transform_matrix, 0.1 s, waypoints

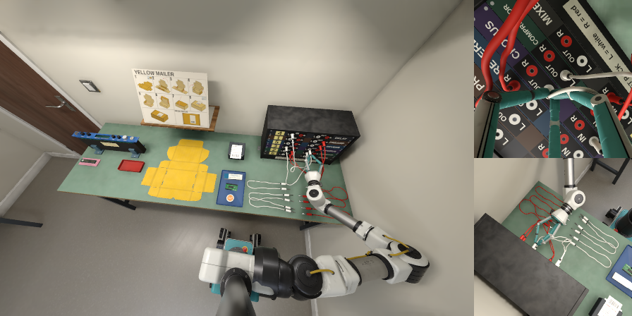R 662 -373 989, 98 -4 -20, -3 94 -34, 1, tips 0 -13 198, 3 -1 199, -1 4 200. Base. Camera 73 0 1862, 50 9 -86, 16 -99 -1
matrix: -0.197 -0.032 0.980 0.662 -0.343 0.939 -0.038 -0.373 -0.919 -0.343 -0.196 0.989; gripper: 0.001; thumb: 0.000 -0.013 0.198; index: 0.003 -0.001 0.199; middle: -0.001 0.004 0.200
base: 0.000 0.000 0.000

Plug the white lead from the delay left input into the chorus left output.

matrix: -0.119 -0.041 0.992 0.679 -0.347 0.938 -0.003 -0.372 -0.930 -0.344 -0.125 0.990; gripper: 0.040; thumb: 0.000 0.011 0.189; index: -0.030 -0.018 0.181; middle: 0.029 -0.017 0.181
